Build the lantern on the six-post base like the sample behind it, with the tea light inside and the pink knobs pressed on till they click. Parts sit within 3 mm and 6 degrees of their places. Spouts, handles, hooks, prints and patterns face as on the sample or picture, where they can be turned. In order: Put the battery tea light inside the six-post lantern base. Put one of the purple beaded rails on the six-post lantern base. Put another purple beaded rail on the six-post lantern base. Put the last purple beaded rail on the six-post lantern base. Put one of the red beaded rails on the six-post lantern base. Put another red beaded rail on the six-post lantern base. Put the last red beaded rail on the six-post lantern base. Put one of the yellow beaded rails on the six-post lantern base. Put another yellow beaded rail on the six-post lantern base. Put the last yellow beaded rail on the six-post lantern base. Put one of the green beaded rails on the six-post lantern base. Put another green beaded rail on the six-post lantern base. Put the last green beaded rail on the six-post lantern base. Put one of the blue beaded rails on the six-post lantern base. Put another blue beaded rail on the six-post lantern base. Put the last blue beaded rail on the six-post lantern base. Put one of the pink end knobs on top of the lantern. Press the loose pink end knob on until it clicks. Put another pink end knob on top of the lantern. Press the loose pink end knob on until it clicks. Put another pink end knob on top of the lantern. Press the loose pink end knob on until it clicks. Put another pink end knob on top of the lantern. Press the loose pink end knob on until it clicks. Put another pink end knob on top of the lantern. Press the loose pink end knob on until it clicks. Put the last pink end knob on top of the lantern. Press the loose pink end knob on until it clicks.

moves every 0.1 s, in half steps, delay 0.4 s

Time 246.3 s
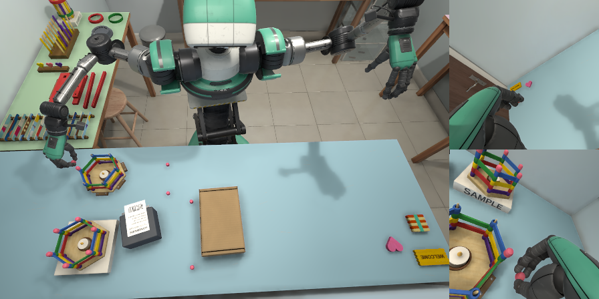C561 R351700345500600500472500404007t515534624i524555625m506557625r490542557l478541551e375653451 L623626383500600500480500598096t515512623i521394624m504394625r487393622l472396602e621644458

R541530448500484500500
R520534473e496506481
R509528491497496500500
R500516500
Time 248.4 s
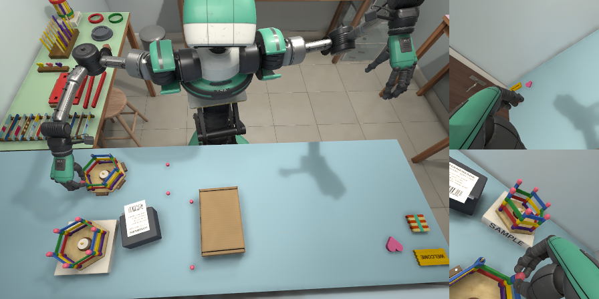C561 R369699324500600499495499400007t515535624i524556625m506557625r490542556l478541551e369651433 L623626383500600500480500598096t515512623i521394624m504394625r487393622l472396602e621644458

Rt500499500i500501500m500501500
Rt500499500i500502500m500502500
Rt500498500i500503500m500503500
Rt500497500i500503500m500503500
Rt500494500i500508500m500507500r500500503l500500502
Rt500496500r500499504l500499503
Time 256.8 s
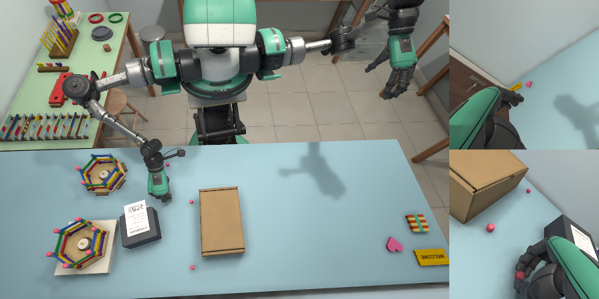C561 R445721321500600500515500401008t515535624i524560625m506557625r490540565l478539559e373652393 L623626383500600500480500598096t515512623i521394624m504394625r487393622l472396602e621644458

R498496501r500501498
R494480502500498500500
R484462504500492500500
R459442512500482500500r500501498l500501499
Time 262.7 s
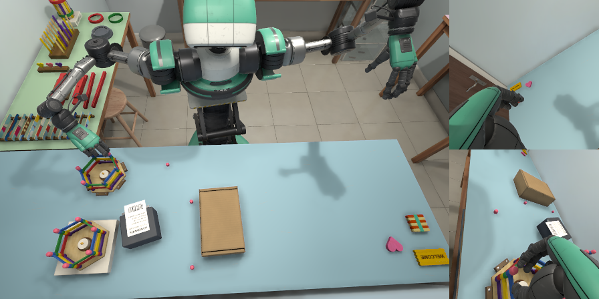C561 R380695356500600498583499445024t515527625i523566625m507566626r490541566l479539559e374655448 L623626383500600500480500598096t515512623i521394624m504394625r487393622l472396602e621643458

hold
R500502500
R500506500
R500512500
R500514500
R498514501e501506502
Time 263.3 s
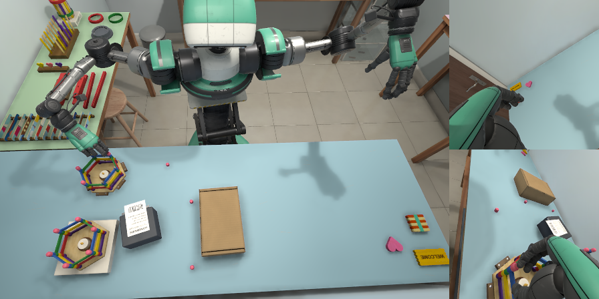C561 R379695356500600498583499445024t515527625i523566625m507566626r490540566l479539559e374655448 L623626383500600500480500598096t515512623i521394624m504394625r487393622l472396602e621643458

R496514501501500502500i501502501e501508502
R496512501
Ri501503501
hold
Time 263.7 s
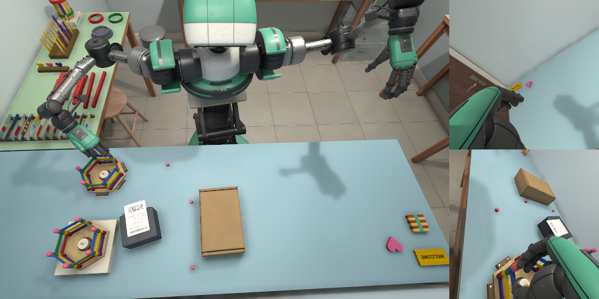C561 R380696356500600497584499445023t515527625i523565625m507566626r490540566l479539559e374655448 L623626383500600500480500598096t515512623i521394624m504394625r487393622l472396602e621643458

hold
R498506501
R498502501i501504502
R498496501
R501488502
R512478499500496500500
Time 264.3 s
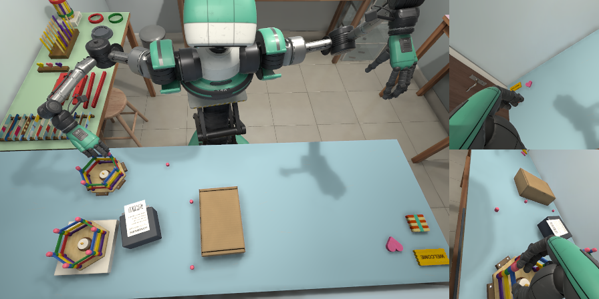C561 R380696356500600497583498445023t515527625i524565625m507566626r490540566l479539559e374656448 L623626383500600500480500598096t515512623i521394624m504394625r487393622l472396602e621643458

R526472499500494500500i499499499
R555480498500486500500i499498499
R582494498501478502500
R600510495502474499500
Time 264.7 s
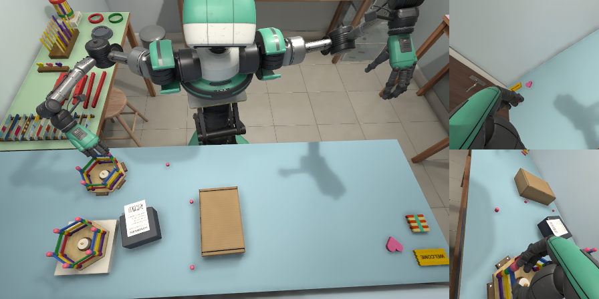C561 R380695356499600498584499445025t515527625i524569627m507566626r490540566l479539559e374655448 L623626383500600500480500598096t515512623i521394624m504394625r487393622l472396602e621644458

R605520496502472499500e490500473
R604530497502472499500e489504468
R604534497500472500500
R601540496502474499500
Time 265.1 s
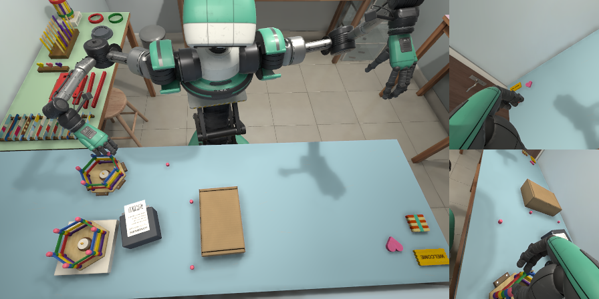C561 R392692356499600498589500455024t515527625i524567626m507566626r490540566l479539559e374654447 L623626383500600500480500598096t515512623i521394624m504394625r487393622l472396602e621643458

R601542496502474499500
R598546496502476499500
R594548497500476500500
R582548498499478498500
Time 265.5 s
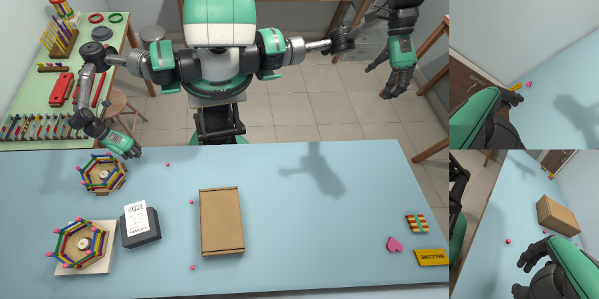C561 R413698355499600499596501473024t515527625i524567626m507566626r490540566l479539559e371654440 L623626383500600500480500598096t515512623i521394624m504394625r487393622l472396602e621644458

R566546499499482498500
R544536500499488498500
R524528500500494500500
R510516500
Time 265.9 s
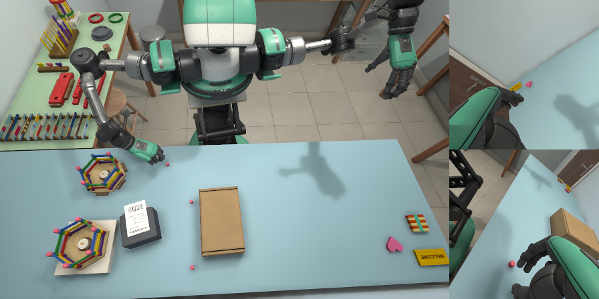C561 R432708354499600500599501490024t515527625i524567626m507566626r490540566l479539559e369652427 L623626383500600500480500598096t515512623i521394624m504394625r487393622l472396602e621644458

hold
hold
hold
hold
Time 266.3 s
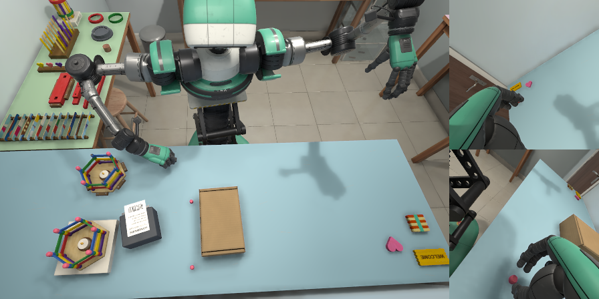C561 R441715354499600500600501498024t515527625i524567626m507566626r490540566l479539559e368651417 L623626383500600500480500598096t515512623i521394624m504394625r487393622l472396602e621644458

hold
R500498497
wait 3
R498510501
R498520501
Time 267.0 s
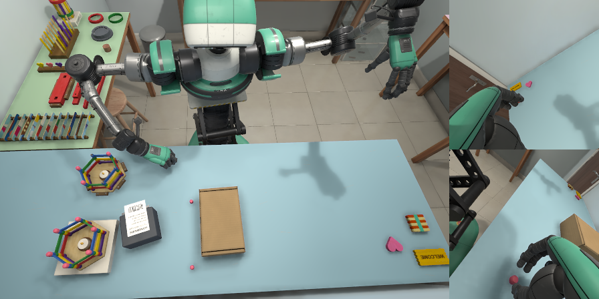C561 R441715354500600500600500497024t515527625i524567626m507566626r490540566l479539559e368651417 L623626383500600500480500598096t515512623i521394624m504394625r487393622l472396602e621644458

R498526501
R500526500
R500520500
R500512500
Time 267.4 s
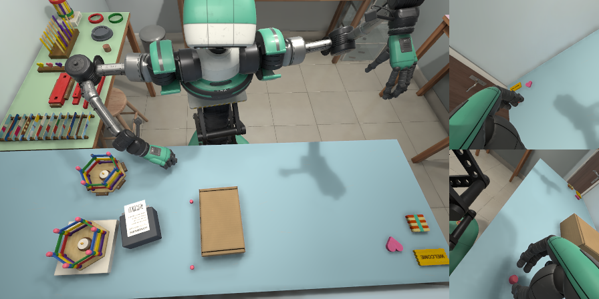C561 R441716353499600500600501497024t515527625i524567626m507566626r490540566l479539559e368651416 L623626383500600500480500598096t515512623i521394624m504394625r487393622l472396602e621644458

hold
R500502500
hold
hold
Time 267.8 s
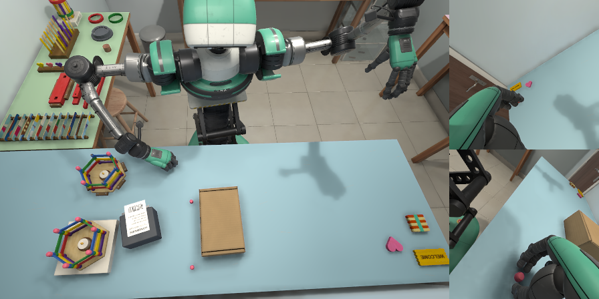C561 R440721353499600500600501497024t515527625i524567626m507566626r490540566l479539559e368651415 L623626383500600500480500598096t515512623i521394624m504394625r487393622l472396602e621644458

hold
Rt500506500i500494500m500494500
hold
Rt500506500i500494500m500494500
Rt500506500i500494500m500494500
Rt500505500i500494500m500494500
Rt499501499i500493499m500499499
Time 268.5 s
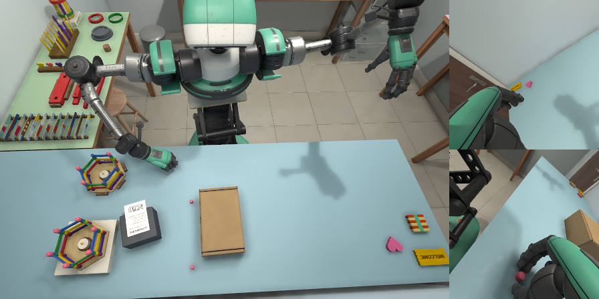C561 R441721353499600500600501497022t515528625i524566626m507565626r490540566l479539559e368651415 L623626383500600500480500598096t515512623i521394624m504394625r487393622l472396602e621644458

Rt500504499i500498499m499498499
R500500500t500510497i499497499m499496498r500500498l500500499
Rt502511497i499498499r500500497l500500497
Rt501508498
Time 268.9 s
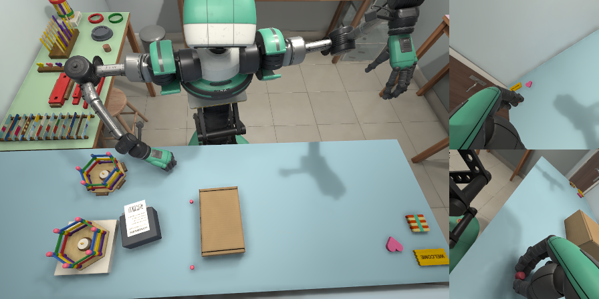C561 R441721353500600500600500497009t516534625i524558626m507558626r490540566l479539559e368651415 L623626383500600500480500598096t515512623i521394624m504394625r487393622l472396602e621644458

Ri499496498r500500497
Ri499495498r500500497l501501498
Rl501501498
Rr500500497l500501498
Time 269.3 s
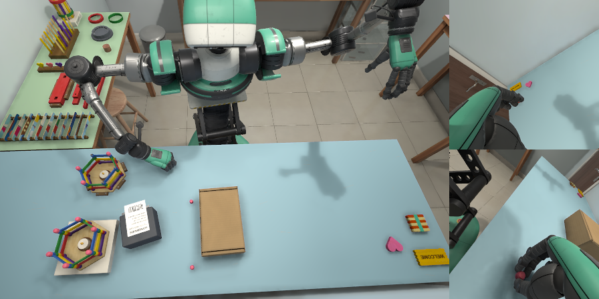C561 R441721353499600500600501497007t515536625i524558626m506558626r490540565l479540558e368651415 L623626383500600500480500598096t515512623i521394624m504394625r487393622l472396602e621644458

Rt501508498r500501498l500500498
R497496500r500501498l500501498
R489482498499504498500r500501498e498508518
R475464493499508498500m500496498r500501498
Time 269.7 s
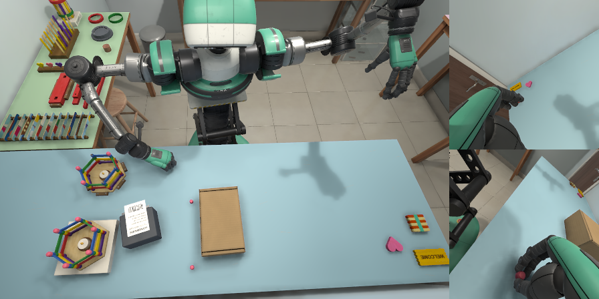C561 R441721353499600500600501497007t515535625i524557625m506557626r490540561l479540555e368651415 L623626383500600500480500598096t515512623i521394624m504394625r487393622l472396602e621644458

R451446486500516500500t501508497l500500499
R427436481501524502500r500501499
R411434475500530500500t502509497i499495498
R407436473500532500500r500501499e505508548
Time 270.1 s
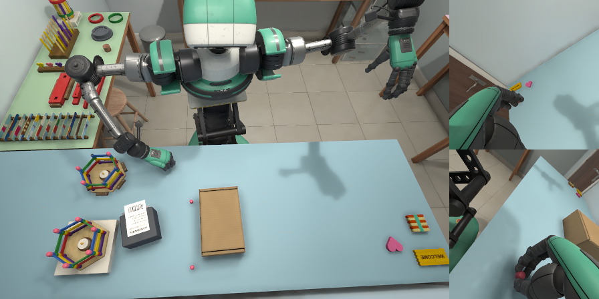C561 R439719353500600500600500496007t515536625i524557626m506557626r490541558l478541553e368651416 L623626383500600500480500598096t515512623i521394624m504394625r487393622l472396602e621644458

R403442471500534500500l500500499e506508535
R403444471501534502500r500501499e504508526
R401450472501532502500
R404458473501532502500
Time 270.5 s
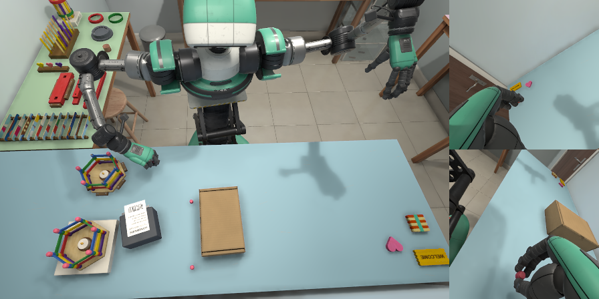C561 R424707349500600499598500479007t515536624i524557625m506557625r490542557l478541552e368652427 L623626383500600500480500598096t515512623i521394624m504394625r487393622l472396602e621643458

R416474476500528500500
R436492482500522500500
R463508490501512502500
R487518495
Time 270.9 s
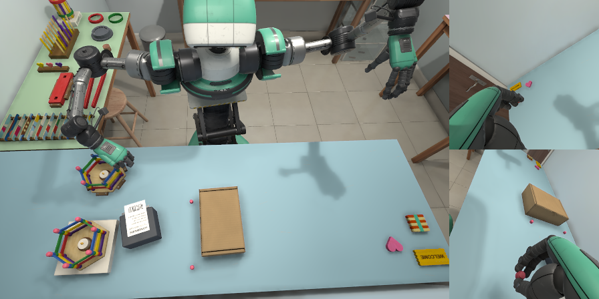C561 R405696344500600500590500457007t516536624i524557625m506557625r490543556l478541551e369653433 L623626383500600500480500598096t515512623i521394624m504394625r487393622l472396602e621644458

R500514500
hold
hold
R500500500
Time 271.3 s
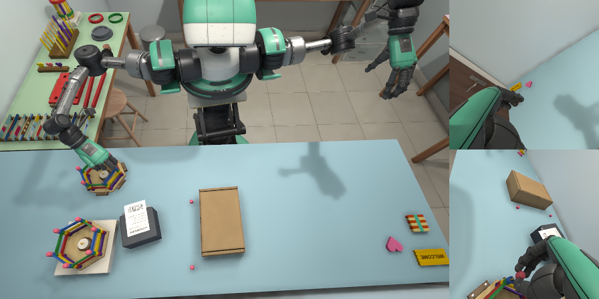C561 R393695340500600500584500445007t516536624i524557625m506557625r490543556l478541551e370653434 L623626383500600500480500598096t515512623i521394624m504394625r487393622l472396602e621644458

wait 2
R502504499503500500500
R502506499
R502508499
R500508500
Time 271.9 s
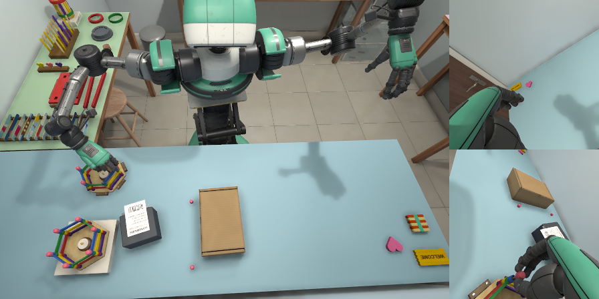C561 R394696341500600500584500446007t516536624i524557625m506557625r490543556l478541551e370653434 L623626383500600500480500598096t515512623i521394624m504394625r487393622l472396602e621644458

R500508500
R500508500
R500508500
R500508500
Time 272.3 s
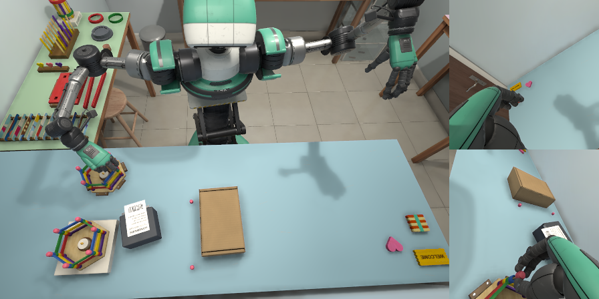C561 R394697340500600502584501446007t516536624i524557625m506557625r490543556l478541551e369652433 L623626383500600500480500598096t515512623i521394624m504394625r487393622l472396602e621644458

hold
hold
hold
Rt500505499i499497499m500498499
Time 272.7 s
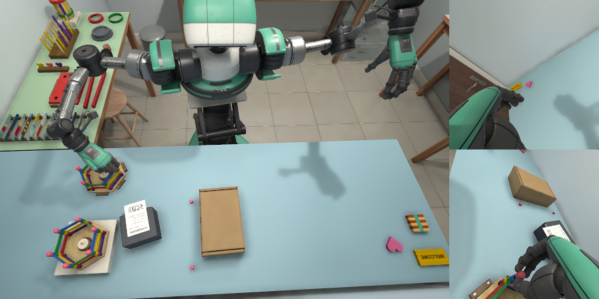C561 R394699340500600502584501446007t516536624i524557625m506557625r490543556l478541551e369652433 L623626383500600500480500598096t515512623i521394624m504394625r487393622l472396602e621644458

Rt499500500i500499500m500499500
Rt500499500i500501500m500501500
Rt500499500i500502500m500502500
Rt501498500i500503500m500503500
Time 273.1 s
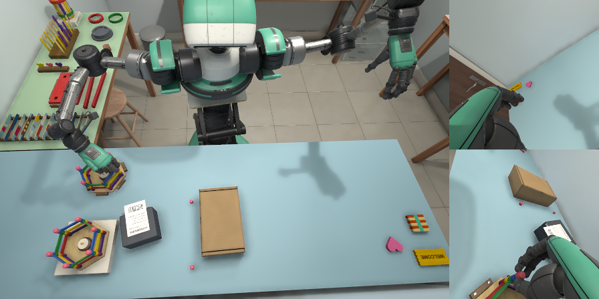C561 R394699340500600502584501446007t516535624i524557625m506557625r490543556l478541551e369652433 L623626383500600500480500598096t515512623i521394624m504394625r487393622l472396602e621644458

Rt500498500i500503500m500503500
Rt500494500i500507500m500507500r500498503l500500502
Rr500499503l500499503
Rr500498507l501498506
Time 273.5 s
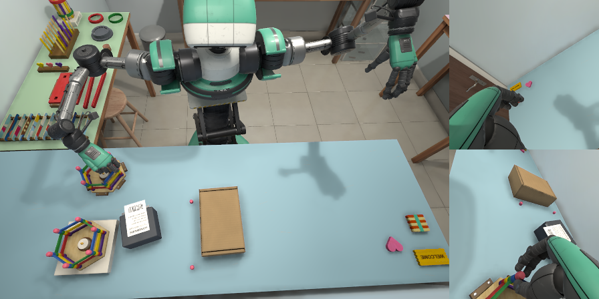C561 R394699340500600502584501446010t515533625i524559625m506559625r490543556l478541551e369652433 L623626383500600500480500598096t515512623i521394624m504394625r487393622l472396602e621644458

hold
Rr500500504l500500503
Rr500500502l500500502
R500492500i499500500r500500502
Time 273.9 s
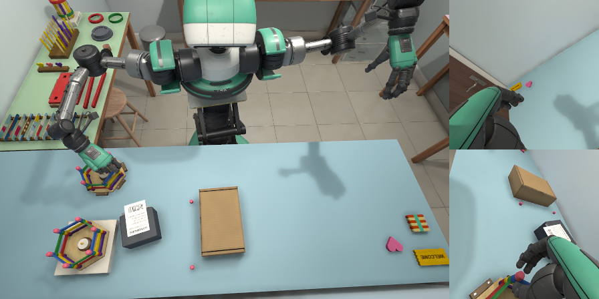C561 R394699340500600502584501446022t515528625i524566625m506565625r490542559l478541553e369652433 L623626383500600500480500598096t515512623i521394624m504394625r487393622l472396602e621644458

R500482500
R496474501l501500501
R490474503501500502500r500499501l501500501e500506500
R481482504
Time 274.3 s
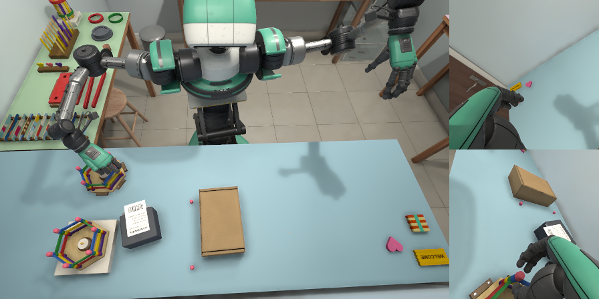C561 R394699340500600502584501446024t515527625i524566625m506566625r490541564l478540558e369652433 L623626383500600500480500598096t515512623i521394624m504394625r487393622l472396602e621644458

R475494503
R477502502
hold
hold
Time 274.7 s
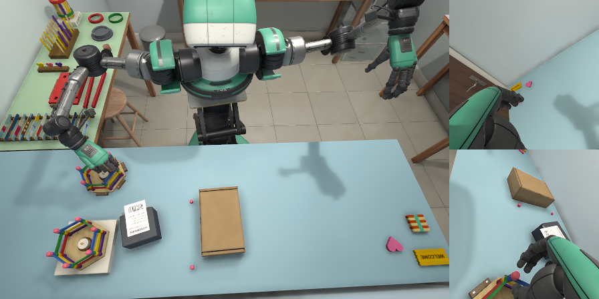C561 R393695340499600502584502446024t515527625i523566625m506566625r490540566l479539559e369652433 L623626383500600500480500598096t515512623i521394624m504394625r487393622l472396602e621643458

hold
R500502500
R498504501
R498508501
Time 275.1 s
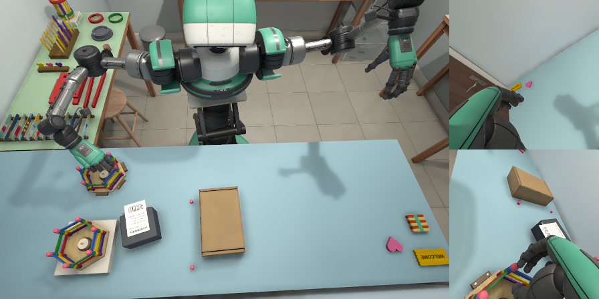C561 R389695341499600502584502446024t515527625i523566625m506566625r490540566l479539559e369653433 L623626383500600500480500598096t515512623i521394624m504394625r487393622l472396602e621643458

R498510501
R498512501
R498516501
hold
Ri501502501
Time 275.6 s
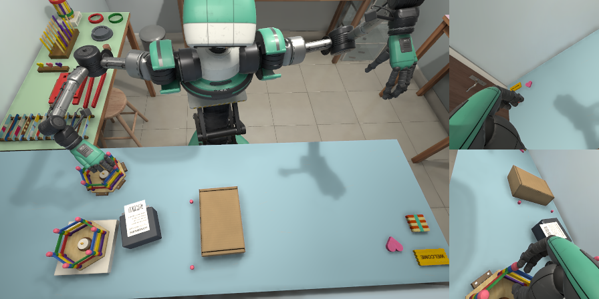C561 R389696341499600502584502446024t515527625i523566625m506566625r490540566l479539559e369653433 L623626383500600500480500598096t515512623i521394624m504394625r487393622l472396602e621643458

Ri501503502
Ri501504502
hold
R498510501i501505501
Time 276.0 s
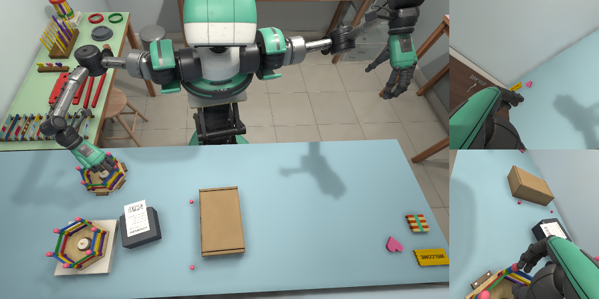C561 R389696341499600501584501446023t515527625i523564624m506566625r490540566l479539559e369653433 L623626383500600500480500598096t515512623i521394624m504394625r487393622l472396602e621643459

R498506501i501506501
R498500501
R500494500i501506501
R506484498500502500500
R518474494500504500500i500501501
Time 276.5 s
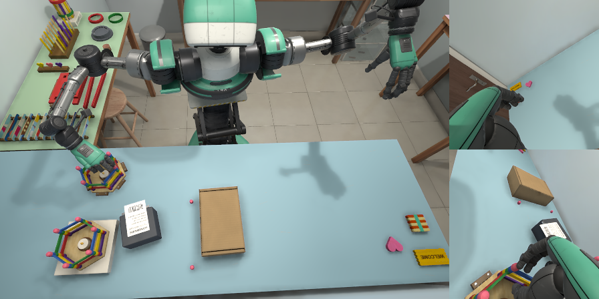C561 R389696341500600501584501445023t515527625i523564625m506566625r490540566l479539559e369653433 L623626383500600500480500598096t515512623i521394624m504394625r487393622l472396602e621643459

R539474486500508500500i499497500
R570484477500514500500i499496499
R593496468498520501500
R602506464498522501500e495496469
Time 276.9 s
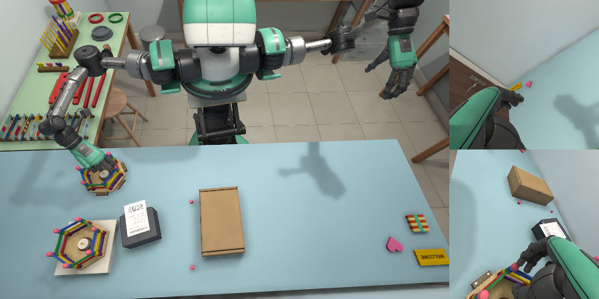C561 R389695341499600502584502445026t515527625i524570626m506566625r490540566l479539559e369653433 L623626383500600500480500598096t515512623i521394624m504394625r487393622l472396602e621643458

R603512465499522498500e497496458
R603518465499522498500e497494448
R602524466499522498500
R602522464497522500500
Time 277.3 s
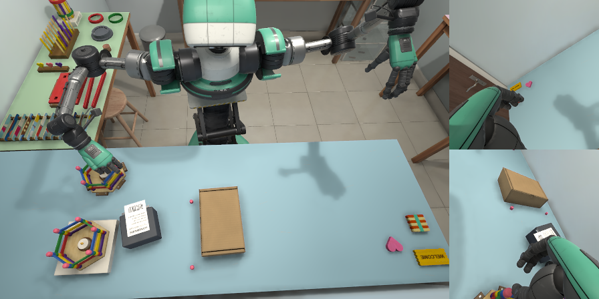C561 R401692337499600502578502438024t515527625i523566625m506566625r490540566l479539559e369651430 L623626383500600500480500598096t515512623i521394624m504394625r487393622l472396602e621643458

R600528468497524500500
R602530466497524500500
R600532465497522500500
R599534463498522501500
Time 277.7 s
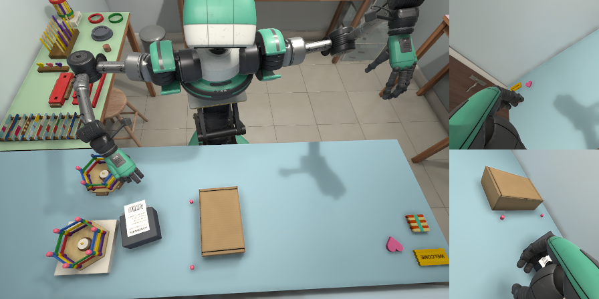C561 R422695329500600502568502427024t515527625i523566625m506566625r490540566l479539559e368650420 L623626383500600500480500598096t515512623i521394624m504394625r487393622l472396602e621644458

R598538464498522501500
R596540466497522500500e544508397
R588540469497520500500e548508406
R577538474498518501500e551510417
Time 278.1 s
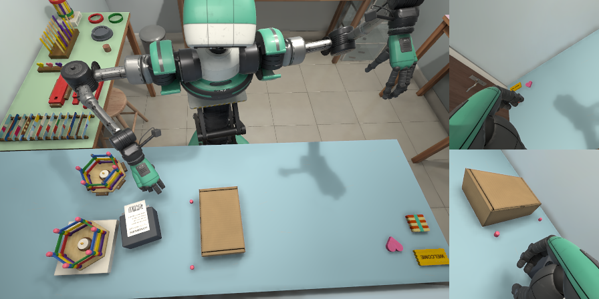C561 R442701322500600501556501417024t515527625i523566625m506566625r490540566l479539559e370649403 L623626383500600500480500598096t515512623i521394624m504394625r487393622l472396602e621644458

R555538480500514500500e543512437
R537532486500510500500
R519520492
hold
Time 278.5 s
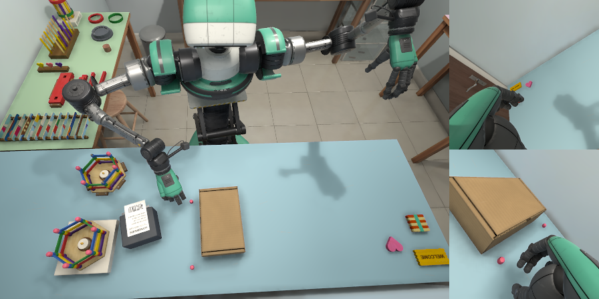C561 R462708315500600500544500410024t515527625i523566625m506566625r490540566l479539559e378651383 L623626383500600500480500598096t515512623i521394624m504394625r487393622l472396602e621643459

hold
R498500501
hold
hold
